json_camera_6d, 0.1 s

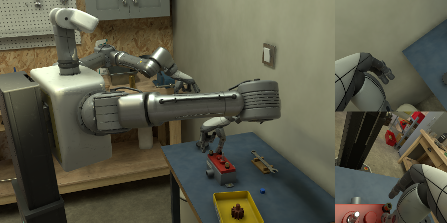R 167 146 1250, 3 93 36, -96 -7 26, 20, tips 15 27 133, 16 79 138, 7 46 77, -11 43 71. L 86 -53 1503, 4 93 37, -96 13 -24, 68, tips 12 -9 134, 25 -93 136, 7 -92 136, -11 -43 71. Base. Camera 692, -4 -93 -37
{"right": {"position": [0.167, 0.146, 1.250], "rotation": [-0.266, 0.351, -0.898, -0.963, -0.067, 0.259], "gripper": 0.020, "thumb": [0.015, 0.027, 0.133], "index": [0.016, 0.079, 0.138], "middle": [0.007, 0.046, 0.077], "ring": [-0.011, 0.043, 0.071]}, "left": {"position": [0.086, -0.053, 1.503], "rotation": [0.269, 0.346, -0.899, -0.962, 0.131, -0.238], "gripper": 0.068, "thumb": [0.012, -0.009, 0.134], "index": [0.025, -0.093, 0.136], "middle": [0.007, -0.092, 0.136], "ring": [-0.011, -0.043, 0.071]}, "base": [0.000, 0.000, 0.000]}

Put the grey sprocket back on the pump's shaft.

{"right": {"position": [0.167, 0.128, 1.239], "rotation": [-0.266, 0.353, -0.897, -0.964, -0.067, 0.259], "gripper": 0.016, "thumb": [0.015, 0.029, 0.133], "index": [0.016, 0.078, 0.138], "middle": [0.006, 0.046, 0.078], "ring": [-0.011, 0.043, 0.072]}, "left": {"position": [0.094, -0.034, 1.491], "rotation": [0.269, 0.348, -0.898, -0.963, 0.130, -0.237], "gripper": 0.064, "thumb": [0.012, -0.010, 0.134], "index": [0.025, -0.092, 0.136], "middle": [0.007, -0.092, 0.135], "ring": [-0.011, -0.043, 0.072]}, "base": [0.000, 0.000, 0.000]}
